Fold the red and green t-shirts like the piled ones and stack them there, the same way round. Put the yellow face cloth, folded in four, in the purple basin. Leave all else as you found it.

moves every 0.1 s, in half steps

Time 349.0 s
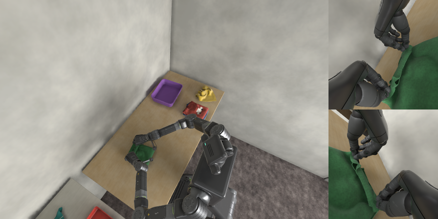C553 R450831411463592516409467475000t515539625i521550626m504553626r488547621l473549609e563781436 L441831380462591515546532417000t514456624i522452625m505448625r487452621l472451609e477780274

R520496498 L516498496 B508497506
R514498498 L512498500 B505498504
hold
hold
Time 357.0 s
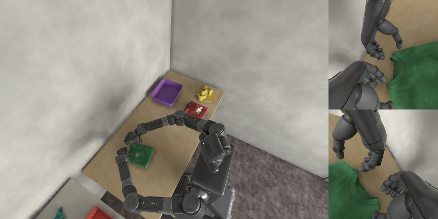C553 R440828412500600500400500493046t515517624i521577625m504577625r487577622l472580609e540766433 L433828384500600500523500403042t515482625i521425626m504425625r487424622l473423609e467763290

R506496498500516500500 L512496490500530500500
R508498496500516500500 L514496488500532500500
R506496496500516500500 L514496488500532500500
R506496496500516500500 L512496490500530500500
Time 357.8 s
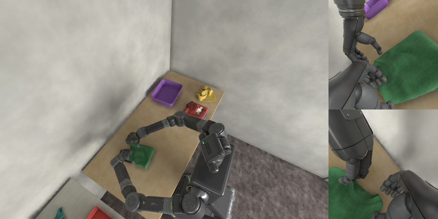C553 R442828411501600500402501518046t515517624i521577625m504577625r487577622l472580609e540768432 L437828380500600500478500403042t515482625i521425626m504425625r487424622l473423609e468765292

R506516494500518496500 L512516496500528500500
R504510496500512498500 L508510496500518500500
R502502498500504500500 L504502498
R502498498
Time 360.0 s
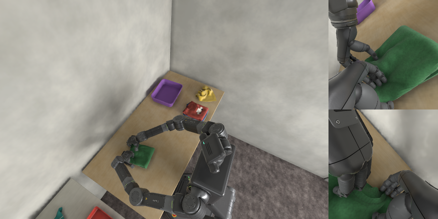C553 R442838410503600499404503527047t515516624i521577625m504577625r487577622l472580609e538773427 L439838380500600500466500406041t515482625i521425625m504425625r487424622l473423609e472769299

hold
Li500496501
Rt502503500
R504506502500500500500 Lm500497502
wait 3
Rt501504500i500497500m500497500r500497500l500496500 Lt500496500i500501500m500502501r500503500l500502500
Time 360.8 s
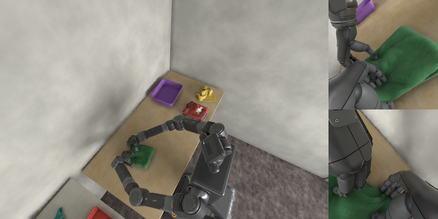C553 R442838410503600499404503526047t515516624i521577625m504577625r487577622l472580609e538773427 L439837380500600500466500406042t515482625i521425626m504425626r487424622l473423609e472769299

Rt500505500i500495500m500495500r500495500l500494500 Lt500494500i500505500m500505500r500505500l500504500
Rl500494500 Li500505500m500506500r500505500
R502508500i500495500m500495500r500495500l500494500 L502506496t500495500i500505500m500506500r500505500l500504500
Rt500505500i500495500m500495500r500495500l500494500 Lt500495500i500505500m500505500r500505500l500504500
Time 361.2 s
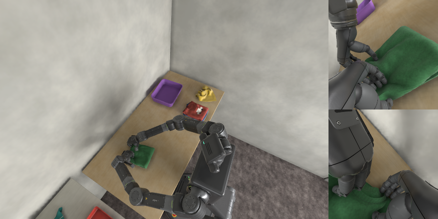C553 R442838410503600499404503526041t515516624i521572625m504573625r487572622l472573609e538773427 L439837381500600500465500406031t515476625i521430625m504430625r487430622l473427609e472769299

R504506500t500501500i500495500m500495500r500495500l500495500 Lt500495500i500505500m500505500r500505500l500504500
Ri500495500m500495500r500495500l500495500 L500508494t500495500i500505500m500505500r500505500l500505500
Ri500495500m500495500r500495500l500495500 Lt500495500i500506500m500505500r500505500l500505500
Ri500495500m500495500r500495500l500495500 Lt500495500i500506500m500505500r500505500l500505500
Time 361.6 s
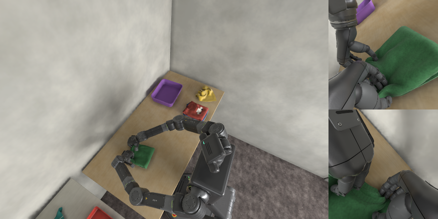C553 R442838410503600499404503526035t515516624i521566625m504567625r487566622l472567609e538773427 L439838381500600500465500406021t515470625i521434626m504435625r487436622l473432609e472769299

Ri500495500m500494500r500495500l500495500 Lt500495500i500506500m500505500r500505500l500505500
Ri500495500m500494500r500495500l501495500 Lt500495500i500507500m500505500r500506500l500505500
Ri500495500m500494500r500495500l501495500 Lt500494500i500508499m500505500r500506500l500506500
Ri500495500m500494500r500495500l500495500 Lt500494500i500504499m500505500r500506500l500506500
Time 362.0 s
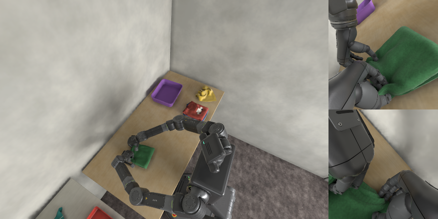C553 R442838410503600499404503526030t515516624i521561626m504561626r487560622l473560609e538773427 L439837381500600500465500406011t515465625i521439627m504440626r487443622l472439609e472769299

Ri500494500m500493499r500495500l500495500 Lt500494500m500506500r500506500l500506500
Ri500494500m500493499r500495500l500495500 Lt500493499m500506499r500506500l500506500
Ri500493500m500493499r500494500l500495500 L500506492t500491499m500501499r500506500l500506500
Ri500493499m500493499r500494500l500495500 Lr500505499l500506500
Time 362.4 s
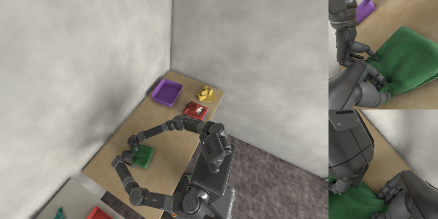C553 R442838410503600499404503526026t515515625i521555626m504556626r487554622l472554609e538773427 L439837381500600500465500406006t515461626i521439626m504442626r487449622l472446610e472769299

R504508502i500492498m500493499r500494500l500495500 Lt500492497i500504499m500504499r500499499l501500500
Ri500493498m501493499r500494500 Lt502480491i499512496m500508497
Rt500513499m501497498 L500508494t503470485i499518494m501512496
Rt501527496i499490496m501494497 Lt504467483i499519493m501512495l500499500
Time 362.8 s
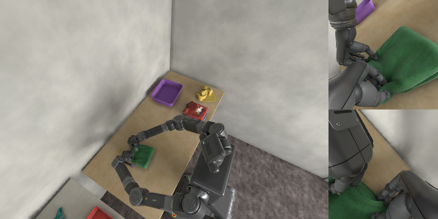C553 R442838410503600499404503526021t515514625i522549625m504551626r487548622l472550609e538773427 L439838380500600500465500406002t515458625i521440626m504442626r487448622l473446610e472769299

Rt503538490i498484493m501491495 Lt504468483
Rt503540487i497483491m501489495
Ri498485492m501490496
Rt502532488m500490496
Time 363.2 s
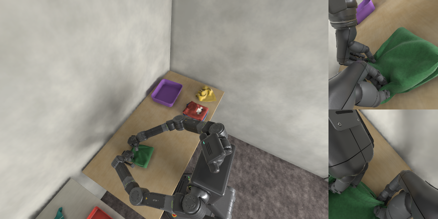C553 R442838410503600499404503526004t517527624i521545624m506548625r487547622l472549609e538773427 L439838380500600500465500406001t515458624i521441626m504443626r487448622l473446610e472769299

R504506500
Rt502532488
Rt502533488m500490495
Rt502533487
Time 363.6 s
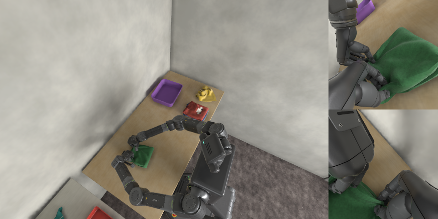C553 R442838410503600499404503526004t516528624i521546624m505547626r487547622l472549609e539773427 L439838381500600500465500406001t515458624i521441626m504443626r487448622l473446610e472769299

hold
Rt502533487
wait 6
R502506502
hold
hold
hold
R504496500 L498500490
R506484500 L498490488
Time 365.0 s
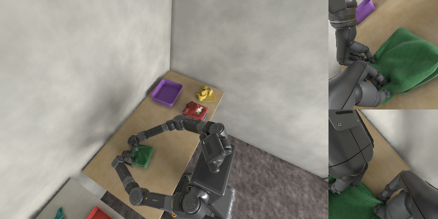C553 R442838410503600499404503526003t517529624i521546624m508548626r487547622l472549609e539773427 L439837380500600500465500406001t515458624i521441626m504442626r487448622l473446610e472769299

R506478500 L500482490
R508472500502500502500 L502474492
R510470498502500504500 L504472494502502504500
R510470498504500506500 L504472496502500506500
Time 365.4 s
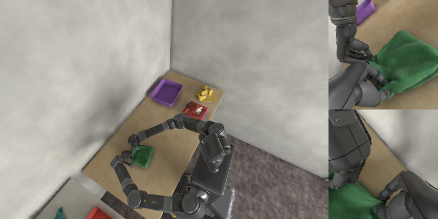C553 R443833410502600500404502526003t517530624i521547624m508548626r487547622l472549609e540772430 L439833379499600500465500406001t515458624i521441626m504442626r487448622l473446610e470768295

R510472496504500508500 L506474496502500508500
R512474498502500508500 L506476494502500508500
R514476498502500506500 L508476494502500506500
R514476496502500506500 L508474496502500506500
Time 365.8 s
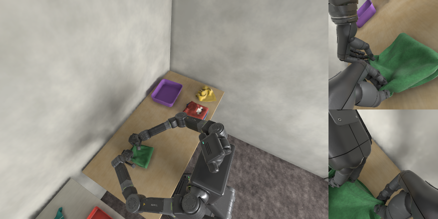C553 R445828409496600502404496527003t517530624i521547625m508548626r487547622l472549609e543772433 L440828378494600502465500406001t516458624i521441626m504442626r487447622l473446610e469767289

R514476496502500506500 L508474496502500506500
R514478496502500504500m497490494 L508476496502500504500
R510486498 L504484496
hold
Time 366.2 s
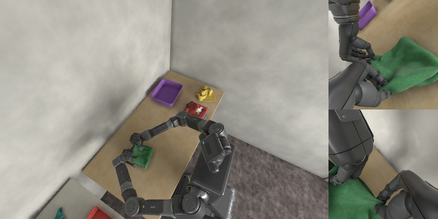C553 R447824408493600504404492526003t517530624i521547625m508548626r487547622l472549609e546772435 L441824378491600503465500406001t516458624i521441626m504442626r487447622l473446610e468765286

hold
hold
R502496500 L502498498500500502500
hold
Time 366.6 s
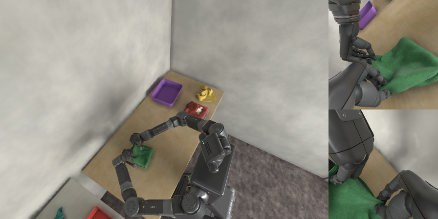C553 R447824408493600504404492526003t517530624i521547625m508548626r487547622l472549609e546772435 L441824378490599503465500406001t516458624i521441626m504442626r487447622l473446610e468765286

hold
hold
R504496500500500502500 L502496498
R510484496500500504500 L510484498502500502500
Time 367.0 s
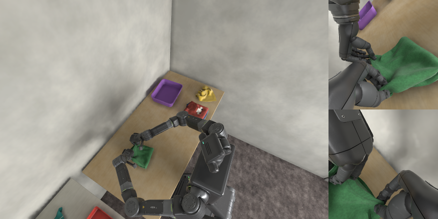C553 R448823408492600504404492526003t517530624i521547625m508548626r487547622l472549609e546772435 L441823378490599503465500407001t516458624i521441626m504442626r487447622l473446610e468765286

R520470492502500506500 L518470494504500506500
R526462490504500508500e514492520 L522462492504500508500e492482468
R526462488502500508500e514490518 L526462492502500508500
R526462488502500508500 L524462492502500508500
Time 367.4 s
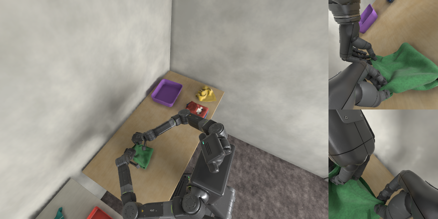C553 R452815406487599506405486527003t517530624i521547625m508548626r487547622l472549609e549770439 L446816376484599506464500407001t516458624i521441626m504442626r487447622l473446610e466762279

R526462488502500508500 L524462492504500508500
R528464488502500508500 L526464492504500508500
R528464488502500506500 L526464492504500508500
R528464488502502506500i498482491 L526464490502500506500
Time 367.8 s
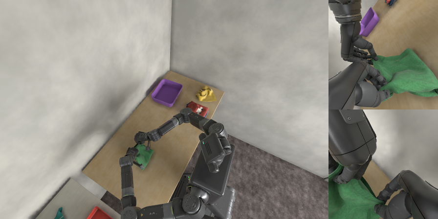C553 R458808403481598508406480527003t517530624i521547625m508548626r487547622l472549609e553770442 L451808375478597509464501407001t516458624i521441626m504442626r487447622l473446610e465760274

R526466488502502506500 L526464490502500506500
R528466488502502506500 L526464490502502506500
R530466488504502506500 L526466490502504506500
R530466488504502506500 L528466488502502506500
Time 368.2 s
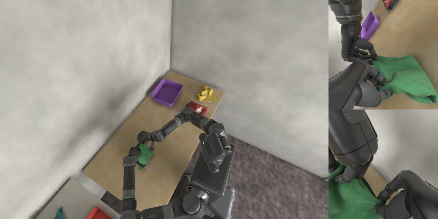C553 R463801401477597510407475528003t517530624i521548625m508548626r487547622l472549609e555770443 L456801373474596511463501407001t516458624i521441626m504442626r487447622l473446610e465757270

R530466488502502506500e504492508 L528468488502502506500
R532468488502502506500e504490510 L528468488502502506500
R532468488502502506500 L528466490502502504500
R530468488502502504500 L528466490502504506500
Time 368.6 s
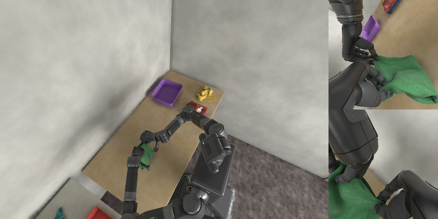C553 R469794398472595512409470529003t517531624i521548625m508548626r487547622l472549609e557768445 L461794370470595513461501408001t516458624i521441626m504442626r487447622l473446610e465755266

R528466488502504504500 L526466488502504506500
R528464490504504506500 L526466488504504506500
R528464488504504506500 L524464490
R526462490502504506500 L522464490502502504500
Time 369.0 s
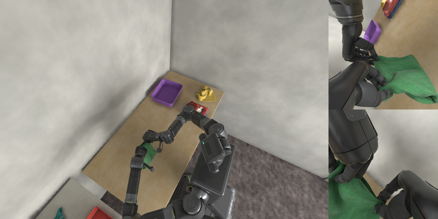C553 R475787396469594515411466531003t517531624i521548625m508548626r487547622l472549609e556768445 L466787368467593516459501409001t516458624i521441626m504442626r487447622l473446610e465753263

R524462490502502504500 L522462492502504506500
R524462490502504504500 L522462492502504506500
R524462490502504504500 L520462492502504504500e496474494
R524462492504504504500 L518460492502504504500e496474492
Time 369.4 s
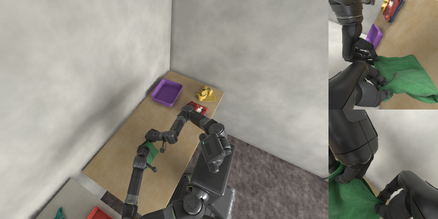C553 R480779394466593517413462532003t517531624i521548625m508548626r487547622l472549609e554766445 L470779367464591519456501410001t516458624i521441626m504442626r487447622l473446610e464749262

R520462492504504504500 L516462492502504506500e498482496
R514474494 L512476494
R506490498500502502500
hold
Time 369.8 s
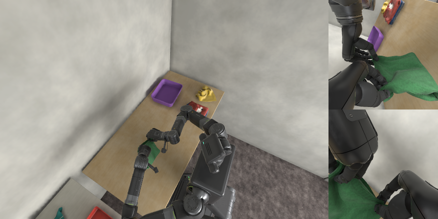C553 R481775393465592519415460534003t517531624i521548625m508548626r487547622l472549609e552765444 L472775366462590520455501411001t516458624i521441626m504442626r487447622l473446610e464746261

hold
hold
L502498500
hold
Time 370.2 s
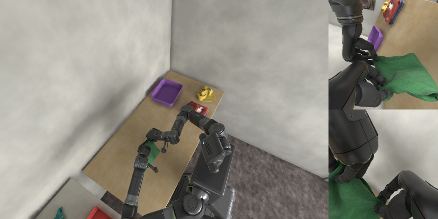C553 R481775393465592519415460534003t517531624i521548625m508548626r487547622l472549609e552765444 L472775366462590520455501411001t516458624i521441626m504442626r487447622l473446610e464746261

L502498502
hold
hold
hold
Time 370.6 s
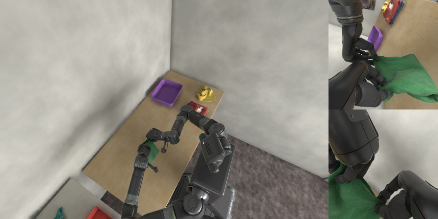C553 R481775393465592519415460534003t517531624i521548625m508548626r487547622l472549609e552765444 L472775366462590520455501411001t516458624i521441626m504443626r487447622l473446610e464746261

hold
hold
hold
B499498500
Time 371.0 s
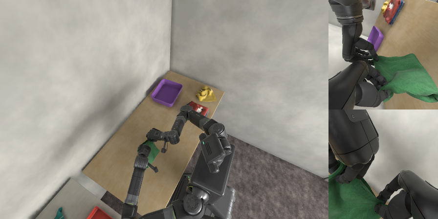C553 R481775393465592519415460534003t517531624i521548625m508548626r487547622l472549609e552765444 L472775366462590520455501411001t516458624i521441626m504443626r487447622l473446610e464746261

B498494500
B496487499
B493480498
B490473498
